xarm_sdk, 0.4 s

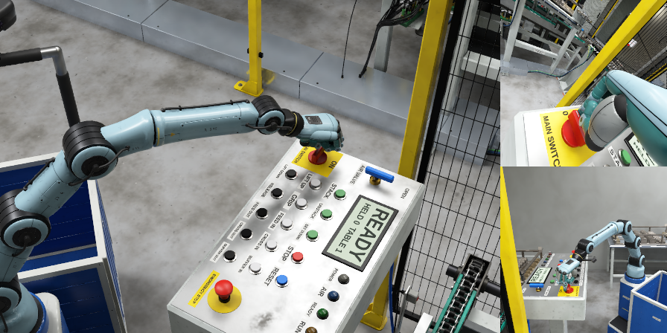R 134 921 981, -1 26 -96, -6 96 26, 0, tips 25 52 95, 20 57 148, 7 52 89, -12 48 79, -26 46 71. Camera 1471 386 2406, -67 16 -72, 25 97 -2
arm.set_servo_cartesian([134.5, 920.7, 981.0, 164.6, 0.1, -176.5])
arm.set_gripper_position(0)
arm.move_thumb(24.8, 52.4, 95.5)
arm.move_index(20.5, 56.8, 148.1)
arm.move_middle(7.3, 52.1, 88.5)
arm.move_ring(-11.9, 47.6, 78.6)
arm.move_little(-26.1, 45.6, 71.4)

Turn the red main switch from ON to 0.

arm.set_servo_cartesian([141.7, 906.6, 1030.4, 164.6, 0.1, -176.4])
arm.move_thumb(25.2, 52.4, 95.6)
arm.move_index(20.1, 56.2, 147.7)
arm.move_middle(7.2, 51.6, 88.4)
arm.move_ring(-12.0, 47.3, 79.1)
arm.move_little(-26.1, 45.7, 71.3)
